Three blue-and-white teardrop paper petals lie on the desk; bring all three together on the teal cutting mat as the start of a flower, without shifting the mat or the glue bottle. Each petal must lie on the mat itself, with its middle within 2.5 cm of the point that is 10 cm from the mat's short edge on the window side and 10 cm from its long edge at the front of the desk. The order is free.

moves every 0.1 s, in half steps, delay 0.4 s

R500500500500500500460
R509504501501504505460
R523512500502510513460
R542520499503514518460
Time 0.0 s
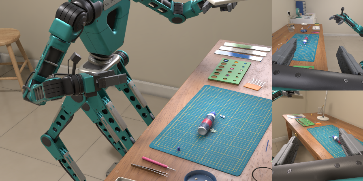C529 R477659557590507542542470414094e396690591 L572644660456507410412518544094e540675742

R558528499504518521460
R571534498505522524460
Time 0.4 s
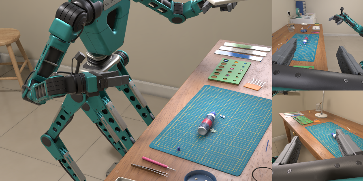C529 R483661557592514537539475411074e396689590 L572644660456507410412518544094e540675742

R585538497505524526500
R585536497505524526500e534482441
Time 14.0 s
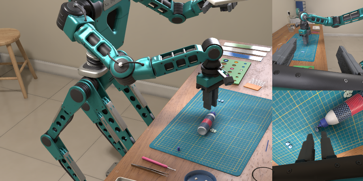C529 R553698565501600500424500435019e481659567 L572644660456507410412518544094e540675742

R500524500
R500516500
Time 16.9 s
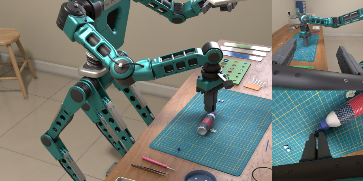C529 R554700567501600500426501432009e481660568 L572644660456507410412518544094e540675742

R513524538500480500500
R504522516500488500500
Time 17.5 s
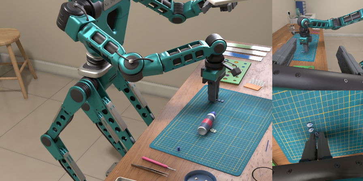C529 R559704585500600500447500415009e487661575 L572644660456507410412518544094e540675742

hold
hold
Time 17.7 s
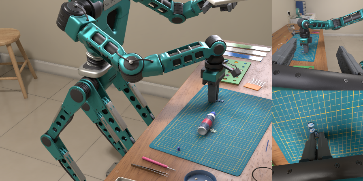C529 R559704585501600500447500415015e487662575 L572644660456507410412518544094e540675742

R500494500
R500486500500500500540
R500474500497494494540
R497462501493490484540e481508484
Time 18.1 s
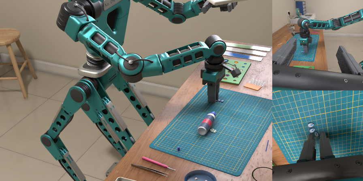C529 R559704585501600500447500415015e487662575 L572644660456507410412518544094e540675742

R494450499492486479536e474502473
R490444497490484478500e469484458
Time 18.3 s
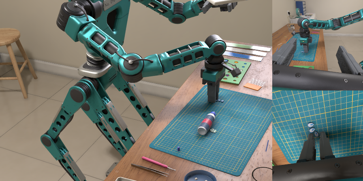C529 R559703585501600500447500415015e487661575 L572644660456507410412518544094e540675742

R481442496488484477500e463482453
R473446498490484478500e459494460
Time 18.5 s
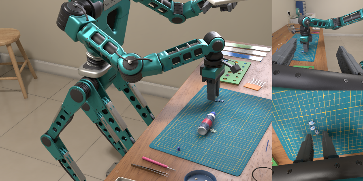C529 R559698585506600497450501413033e485662573 L572644660456507410412518544094e540675742

R469454501492486479500
R471466502493486480500
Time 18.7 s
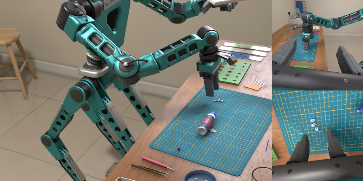C529 R558694585513599495454502411046e484662571 L572644660456507410412518544094e540675742

R479478504494488483500
R486484504494490487500
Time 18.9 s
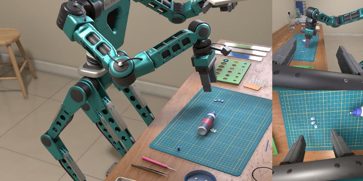C529 R555686585525596491461502408060e477659564 L572644660456507410412518544094e540675742

R492492502
hold
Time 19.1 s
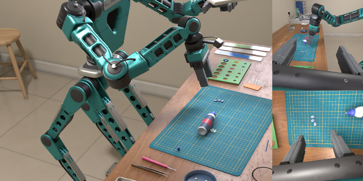C529 R552682585533594490467502406060e473660560 L572644660456507410412518544094e540675742

R500502500500500500500
hold
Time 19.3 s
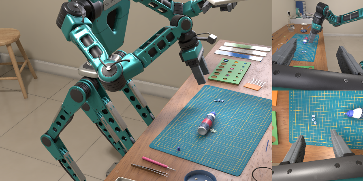C529 R550680585539591489470501404060e470660559 L572644660456507410412518544094e540675742

R500500500
hold
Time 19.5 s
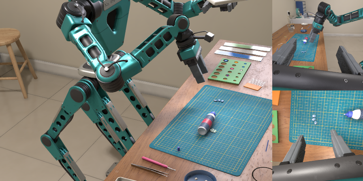C529 R549680586540591489471501404060e469660559 L572644660456507410412518544094e540675742

hold
hold
